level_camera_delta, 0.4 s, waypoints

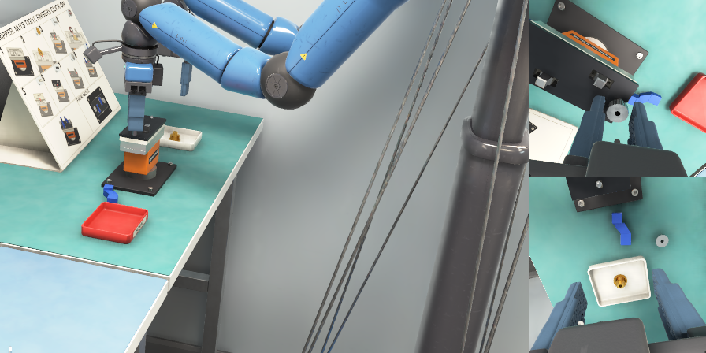R -151 527 1664, 0 100 0, -98 0 18, 70. L -188 541 1463, 0 100 0, 18 0 -98, 27. Base. Camera 1541, 5 39 92, 99 -12 0

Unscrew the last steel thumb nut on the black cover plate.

R500500500501501500500 L500500499500500500473 B500500500
